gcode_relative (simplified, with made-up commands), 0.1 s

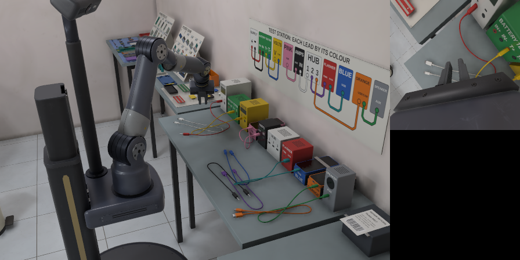R 488 368 909, 15 39 -91, 94 -35 0, 17. Base. Camera -89 -1303 1638, 27 85 -45, 95 -32 -4

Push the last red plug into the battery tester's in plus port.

G91 G1 X-8.1 Y-7.9 Z0.2 A0.1 B0.0 C7.5 S19.0
